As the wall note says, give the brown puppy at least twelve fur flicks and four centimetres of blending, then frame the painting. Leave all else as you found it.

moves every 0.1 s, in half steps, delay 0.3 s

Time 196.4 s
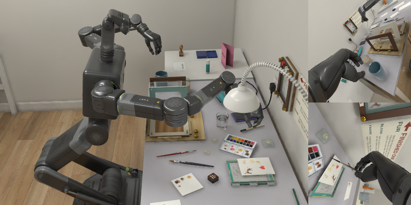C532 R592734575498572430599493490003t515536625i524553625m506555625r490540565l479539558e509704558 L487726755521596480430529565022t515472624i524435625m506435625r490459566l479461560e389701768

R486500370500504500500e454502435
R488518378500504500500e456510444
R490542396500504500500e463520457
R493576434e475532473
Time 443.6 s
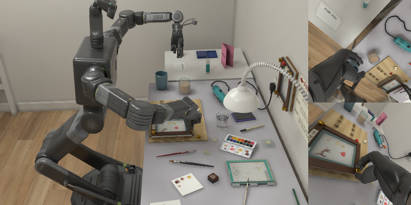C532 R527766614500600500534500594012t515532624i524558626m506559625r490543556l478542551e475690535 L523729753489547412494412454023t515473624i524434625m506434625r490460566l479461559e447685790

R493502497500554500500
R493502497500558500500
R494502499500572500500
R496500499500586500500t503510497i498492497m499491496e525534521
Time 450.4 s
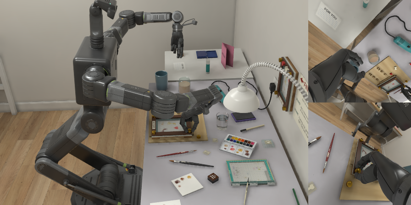C532 R527766614500600499406500534013t515532624i524559625m506560625r490540562l479540556e496698562 L523729753489547412494412454023t515473624i524434625m506434625r490460566l479461559e447685790

R499498496500614500500l500501498
R499498496500612498500l500501498e440468436
R497498497501596498500i498494498m500492497r499501499e457458457
R498498499501574498500
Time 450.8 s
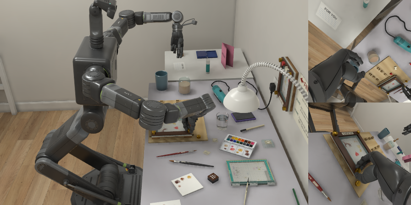C532 R527766614499600499460500592012t515533624i524559625m506561626r490540559l479540553e485698545 L523729753489547412494412454023t515473624i524434625m506434625r490460566l479461559e447685790

R499498496500558498500
R499498496500554498500r500501499l500501499
R497498497500554500500t501507498i499495498m499494497e498462500
R497498497500552500500t501508497i499494498m499493497r500501499
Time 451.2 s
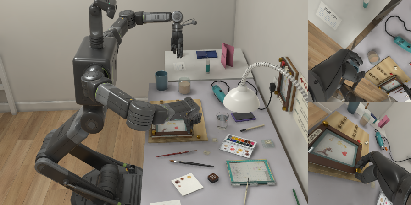C532 R527766614499600500528500596012t515533624i524559625m507561626r490541557l478541551e476690536 L523729753489547412494412454023t515473624i524434625m506434625r490460566l479461559e448685790

R497500497500550500500t501510497
R497500497500552500500i499493498m500492497r500501500
R497498497498554500500
R497498497498568500500
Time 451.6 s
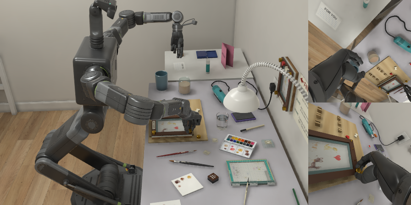C532 R527766614499600500562500579012t515532624i524559625m506561626r490542556l478542551e475684535 L523729753489547412494412454023t515473624i524434625m506434625r490460566l479461559e447685790

R498500499498586500500e525534521
R500498498500600498500
R500498498500610498500e562528564
R500498498500614500500
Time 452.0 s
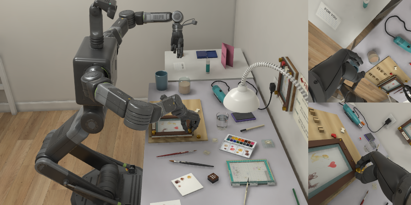C532 R527766614499600500584500554012t515533624i524560626m506561626r490543556l478542551e474690535 L523729753489547412494412454023t515473624i524434625m506434625r490460566l479461559e447685790

R498498499498616500500
R497498497498602500500e553530578
R497498497498578500500t500509497i498495498m500494497
R495498497498548500500t500505499i499498499m500497499
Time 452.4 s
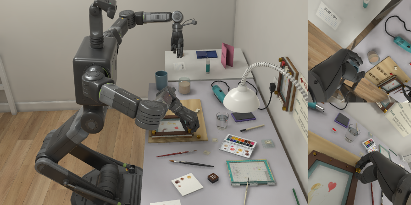C532 R527766614500600501597500474012t515532624i524559625m506560626r490543556l478542551e485697546 L523729753489547412494412454023t515473624i524434625m506434625r490460566l479461559e447685790

R495498497500522500500t500501500i501500500m500500501
Rt500499500i500501500m500501500
R497498497t500498500i500501500m500501499
Rt500498500i499502500m500502499
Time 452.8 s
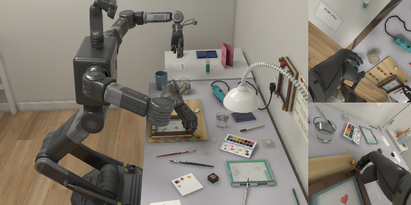C532 R528766614500600500567500426013t515532624i524559625m506560626r490543556l478542551e493702558 L523729753489547412494412454023t515473624i524434625m506434625r490460566l479461559e447685790

Rt500497500i500502500m500503500
Rt500492500i500510500m500509500r500498503l500498503
R500498500500500500500t500494500r500497504l500499503
Ri499506500r500498506l501497504
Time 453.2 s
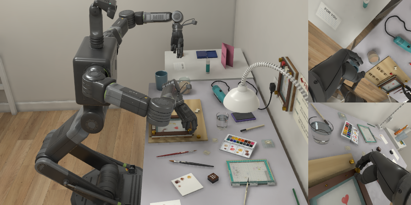C532 R527766614500600500565500424017t515530624i524562626m506562625r490543556l478542551e493702558 L523729753489547412494412454023t515473624i524434625m506434625r490460566l479461559e447685790

Rl501499505
Rl500500503
Rr500500502l500500503
Rr500500502l501499502
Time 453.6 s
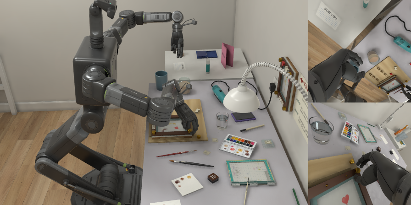C532 R527766614500600500565500424032t515523624i524571626m506570625r490540560l478540554e494702558 L523729753489547412494412454023t515473624i524434625m506434625r490460566l479461559e447685790

Rr500500502l501499502
Rr500500502
hold
hold
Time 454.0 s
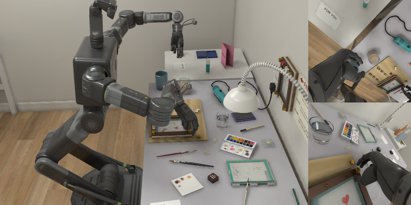C532 R527766614500600500565500424033t515523624i523571626m506571626r490540564l478539558e494702558 L523729753489547412494412454023t515473624i524434625m506434625r490460566l479461559e447685790

R497490497500452500500
R497484497500406500500e459460427
R497484497500382500500e440456409
R495492497500382500500e433462415
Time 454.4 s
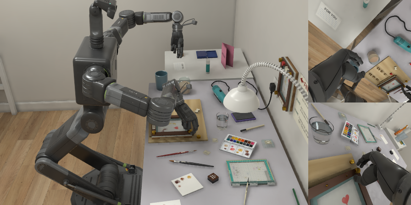C532 R527766614500600500565500424033t515523624i523571626m506571626r490540566l479539559e494702558 L523729753489547412494412454023t515473624i524434625m506434625r490460566l479461559e447685790

R495498497502382500500e429468422
R498498499502388500500
R500496498502402500500e459460464
R500496498502422500500
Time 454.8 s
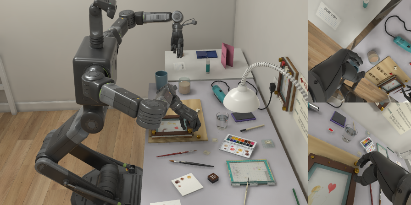C532 R527764614499600500598500478033t515523624i523571626m506571626r490540566l479539559e483695543 L523729753489547412494412454023t515473624i524434625m506434625r490460566l479461559e447685790

R500496498502432500500
R498498499502436500500
R500498498502442500500
R501498498502446500500e505498505
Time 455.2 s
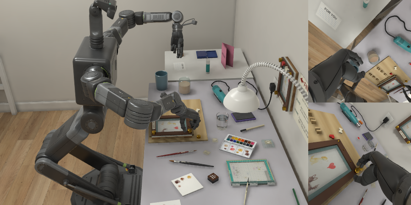C532 R527764614499600499583501555033t515523624i523571626m506571626r490540566l479539559e474687535 L523729753489547412494412454023t515473624i524434625m506434625r490460566l479461559e447685790

R501498498500448500500e501530498
R500498498500446500500
R497500497500436500500
R498496499502424500500
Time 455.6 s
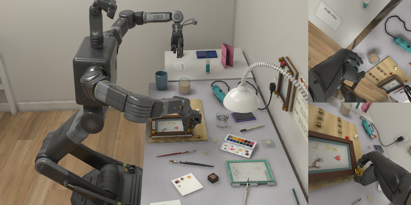C532 R527764614499600500557500582033t515523624i523571626m506571626r490540566l479539559e475683535 L523729753489547412494412454023t515473624i524434625m506434625r490460566l479461559e447685790

R496498501502416500500
R498498500502402500500
R500500500500388500500e564520572
R500500500500384500500
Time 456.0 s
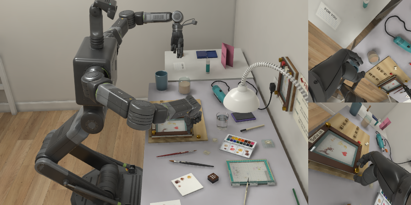C532 R527764614499600500511501599033t515523624i523571626m506571626r490540566l479539559e477691537 L523729753489547412494412454023t515473624i524434625m506434625r490460566l479461559e448685790

R498498500500382498500e564502590
R498498499500380498500
R500498498498380499500t500502500i500497500m500497500e550494591
R500502498498380499500t500505500i500494500m500495500
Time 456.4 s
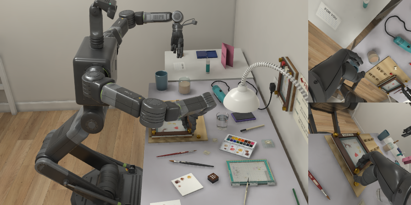C532 R528764614499600500448499586033t515523624i523571626m506571626r490540566l479539559e489696549 L523729753489547412494412454023t515473624i524434625m506434625r490460566l479461559e447685790

R501504496498382499500i500494500m500495500e531486573
R499506496498404499500t500504500i500494500m500494500
R499508496498430499500t500504500i500494500m500494500
R499506496498462499500t500504500i500494500m500494500
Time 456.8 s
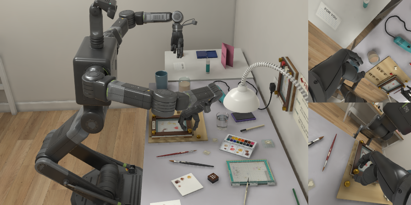C532 R527764614500600501400500507028t515525624i523568626m506568626r490540566l479539559e499696567 L523729753489547412494412454023t515473624i524434625m506434625r490460566l479461559e447685790

Rt500504500i500494500m500494500
R500500498t500499500i500493500m500497500
Rt500504499i500497499m500498499
Rt501510497i499496497m500496497r500500498l500501498
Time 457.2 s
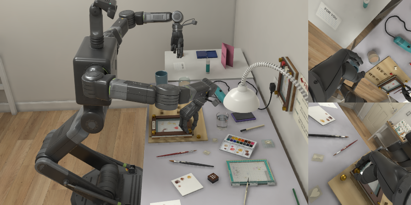C532 R527766614499600500410500456016t515530624i523561626m506561626r490540566l479539559e501695574 L523729753489547412494412454023t515473624i524434625m506434625r490460566l479461559e447685790

R500502500500502500500t501514496i498495497m500494497r500500497l501500497
R500500498500516500500r500500497l501500497
R500500498500536500500i499493498r500500497l501500497
R500500498501568498500t501511497m499494497r500500497e489508472
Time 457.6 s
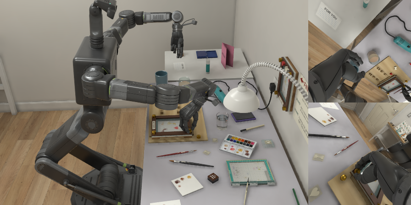C532 R527766614500600500411499455013t515530624i524558626m506559626r490540565l479539559e502695574 L523729753489547412494412454023t515473624i524434625m506434625r490460566l479461559e447685790

R498500499501596498500r500500497l500500498
R497500497500612500500r500500497l500500498e473508436
R499500496500616500500
R499498496500614500500t502511497r500501498l500501498e456502418
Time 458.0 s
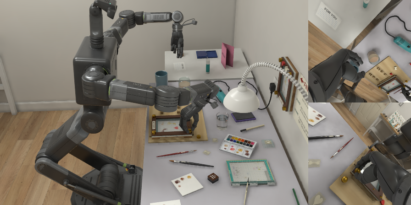C532 R528766614500600499402500480012t515532624i524559626m507560625r490540561l479539555e501696571 L523729753489547412494412454023t515473624i524434625m506434625r490460566l479461559e447685790

R499500496502614500500
R499500496502616500500e439494412
R497500497501616498500t503511497r499501499l500501499
R497500497500612498500
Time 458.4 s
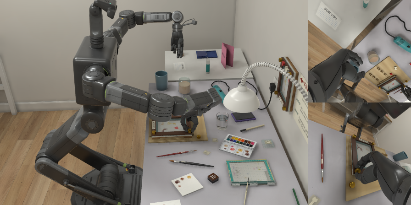C532 R527766614500600499418500557012t514532624i524558626m506560625r490540558l479540553e494698557 L523729753489547412494412454023t515473624i524434625m506434625r490460566l479461559e447685790

R499500496500608498500e446464443
R499500496502590500500r500501499l500501499
R497498497502570500500e477458479
R497500497500554500500
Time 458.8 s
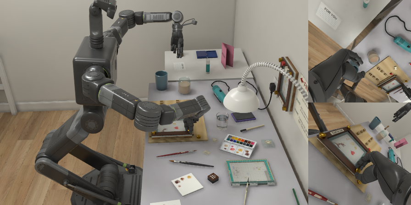C532 R527766614500600499485501599012t515532624i524558626m506560625r490541557l478541551e481696541 L523729753489547412494412454023t515473624i524434625m506434625r490460566l479461559e447685790

R497500497500550498500e496460499
R497500497500550498500e498460500
R495500497500550500500
R495500497500550500500i498492497m500494498r500501500
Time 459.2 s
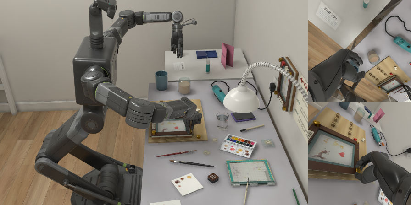C532 R527766614499600500539501592012t515532624i524559626m506560625r490542556l478542551e475688536 L523729753489547412494412454023t515473624i524434625m506434625r490460566l479461559e447685790

R495500497500550500500
R497500497500552500500
R497500497498568500500e510534508
R498500499498586500500
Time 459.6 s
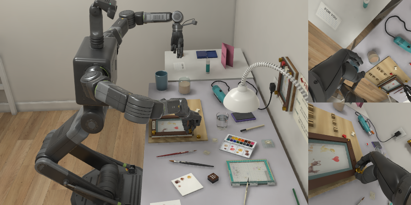C532 R527766614500600500566500575012t515533624i524559626m506560625r490542556l478542551e475684535 L523729753489547412494412454023t515473624i524434625m506434625r490460566l479461559e448685790

R498500499500602500500e544532541
R498500499500610500500
R498500499498614500500
R498500499498616500500e567534587
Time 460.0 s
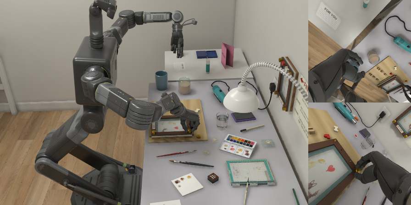C532 R527766614500600500595500533012t515533624i524559626m506560625r490543556l478542551e476691536 L523729753489547412494412454023t515473624i524434625m506434625r490460566l479461559e447685790

R498500499498602500500
R498500499498578500500
R496498499498548500500t501506499i499496499m500497499
R496498499498522500500t500501500i500501500m500501500
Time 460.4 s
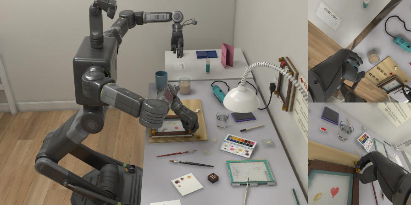C532 R527766614500600501589500455012t516532624i524559625m506559625r490543556l478542551e489698550 L523729753489547412494412454023t515473624i524434625m506434625r490460566l479461559e448685790

Rt500499500i500501500
Rt500499500i500502500m500501500
Rt500498500i500502500m500502500
Rt500497500i500502500m500503500
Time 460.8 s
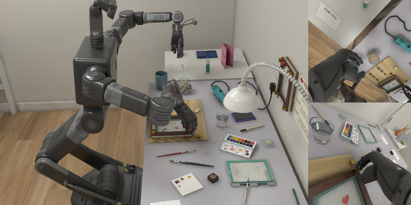C532 R527766614501600500565500424013t515531624i524559626m506560625r490543556l478542551e494702558 L523729753489547412494412454023t515473624i524434625m506434625r490460566l479461559e448685790

Rt500492500i500510500m500510500r500499502l500499503
Rt500494500i499509500m500508500r500498506
Ri499506500r500499505l501498506
Rl500499503
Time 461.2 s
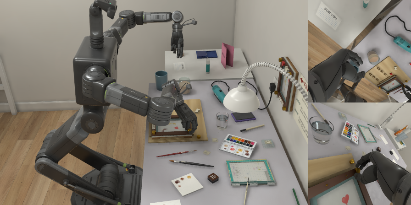C532 R527766614500600500566500424017t515530624i525562626m506562625r490543556l478542551e494702558 L523729753489547412494412454023t515473624i524434625m506434625r490460566l479461559e447685790

Rr500500502l501498503
Rr500500502l501499503
Rr500500502
Rr500500502
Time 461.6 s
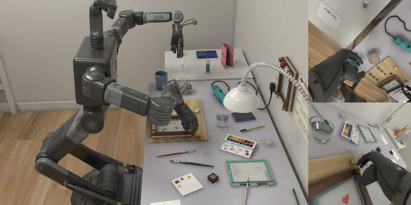C532 R527766614500600500566500425032t515523624i524571626m506570625r490541562l478540556e494702558 L523729753489547412494412454023t515473624i524434625m506434625r490460566l479461559e447685790

Rl500500501
Rr500499501
Rr500499501
R500494498500476500500r500499501
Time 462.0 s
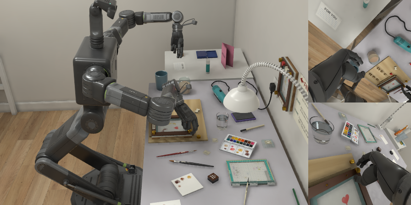C532 R527766614500600500566500425032t515523624i524571626m506570625r490541564l479539559e494702558 L523729753489547412494412454023t515473624i524434625m506434625r490460566l479461559e447685790

R500486498500430500500e474464449
R497484497500396500500e450456417
R495490495502384500500e435460412
R495496497502380500500e427468416
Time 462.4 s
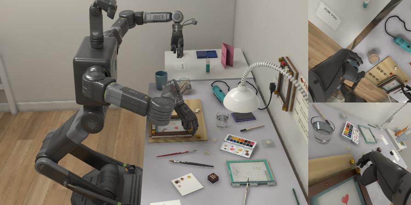C532 R527766614500600500570500428032t515523624i524571626m506570625r490540566l479539559e493701557 L523729753489547412494412454023t515473624i524434625m506434625r490460566l479461559e447685790

R498498499500382500500
R500496498502392500500
R500496498502414500500e469458474
R500498498502428500500
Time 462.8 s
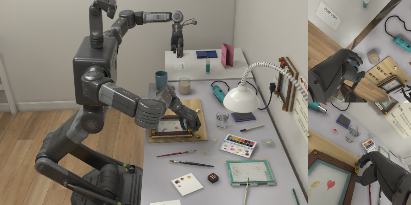C532 R527764614500600500599500488032t515523624i524571626m506570625r490540566l479539559e481693541 L523729753489547412494412454023t515473624i524434625m506434625r490460566l479461559e447685790

R500498498502436500500
R500498498502440501500
R501496498502446500500
R501498498500450498500e505514503
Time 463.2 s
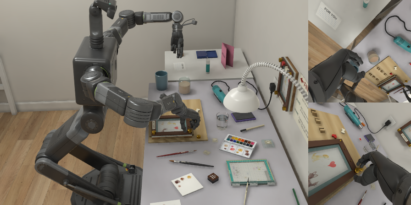C532 R527764614500600499580501560032t515523624i524571626m506570625r490540566l479539559e474685535 L523729753489547412494412454023t515473624i524434625m506434625r490460566l479461559e447685790

R500498498500450500500e496548491
R498500499500444500500e499566494
R498498499500430500500e505576503
R498498499500416500500
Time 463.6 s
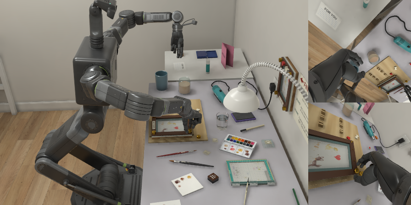C532 R528764614500600500551500586032t515523624i524571626m506570625r490540566l479539559e475682536 L523729753489547412494412454023t515473624i524434625m506434625r490460566l479461559e447685790

R498498499502402500500
R500498500502390500500
R498500500500382500500
R498498500500378500500
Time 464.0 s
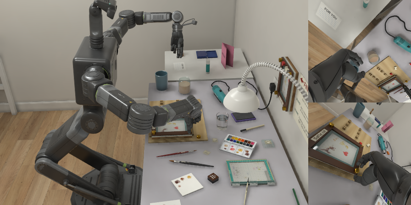C532 R527764614500600499504501600032t515523624i524571626m506570625r490540566l479539559e477696537 L523729753489547412494412454023t515473624i524434625m506434625r490460566l479461559e447685790

R498498499500380500500e565494594
R500498498498382499500e556480592
R500498498498380499500t500505500i500493500m500495500
R499502496498380499500e534484576
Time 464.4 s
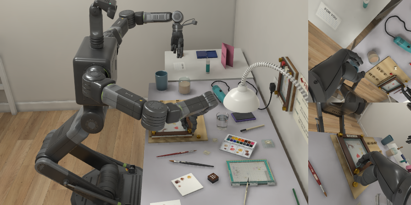C532 R527764614500600501430499571032t515523624i524571626m506570625r490540566l479539559e490701552 L523729753489547412494412454023t515473624i524434625m506434625r490460566l479461559e447685790

R499506496498394499500t500505500i500493499m500495500
R501508496498418499500t500504500i500493499m500495500
R499508496498450499500t500504500i500494500m500495500
R500504498500478498500t500504500m500495500
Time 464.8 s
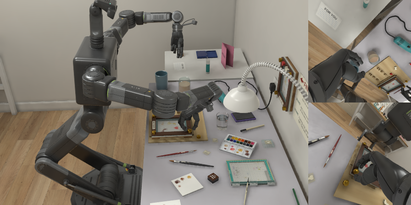C532 R527764615499600501400499505027t515525624i524567626m506568625r490540566l479539559e499698568 L523729753489547412494412454023t515473624i524434625m506434625r490460566l479461559e447685790

Rt500499500i500501500m500495500
Rm500497500
Rt500505499i499495499m500498499
R500500498t501510497i499493498m500496497r500500497l500501498
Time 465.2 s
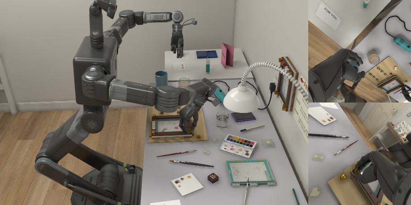C532 R527766614500600500411500455015t515530625i524560626m506561626r490540566l479539559e501697574 L523729753489547412494412454023t515473624i524434625m506434625r490460566l479461559e447685790

R500500498500510500500t500507499i499495499m500498498l501500497
R500500498500528500500t501507498i499495498m500497498r500500497l501500497
R500500498500556500500t501508498m500496498r500500497l501501498e494504483
R497500497500586500500i499494498r500500497l500500498
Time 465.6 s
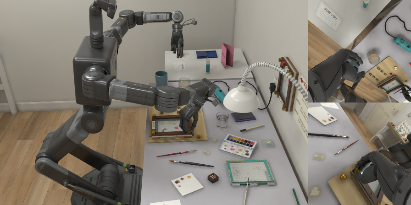C532 R527766614500600500411500455013t515531624i524559626m506560625r490540565l479539559e501697574 L523729753489547412494412454023t515473624i524434625m506434625r490460566l479461559e447685790

R497498497500606500500t502509497m500495498r500500497l500500498
R497498497500614500500t502511497i499493498m500494498r500500497l500500498e467510428
R499498496500614500500t502512497l500501498
R499498496500616500500t503512497r500501498l500501498e449500413
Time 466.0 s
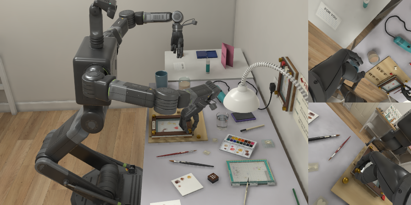C532 R528766614500600500402500481013t514532624i524559625m506560625r490540561l479540556e500698570 L523729753489547412494412454023t515473624i524434625m506434625r490460566l479461559e447685790

R497500497501614498500i498493498
R497500497501614498500e435490414
R497500497501610498500i498492497r499501499l500501499
R497500497500608500500
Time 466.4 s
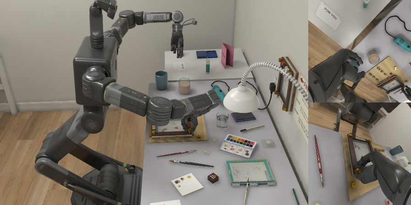C532 R528766614499600499426500567012t514532624i524559625m506560625r490540558l479540553e491700554 L523729753489547412494412454023t515473624i524434625m506434625r490460566l479461559e447685790

R497500497500598500500e454464453
R497500497500580498500r500502499
R497500497500564498500
R497500497500558498500e490468492
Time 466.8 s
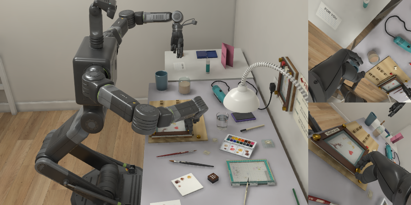C532 R527766614499600499496500600012t514533624i524559625m506560625r490541557l478541551e478698539 L523729753489547412494412454023t515473624i524434625m506434625r490460566l479461559e447685790

R497500497500556498500
R495500497500556500500e495482495
R495500497500556500500
R497500497500556500500
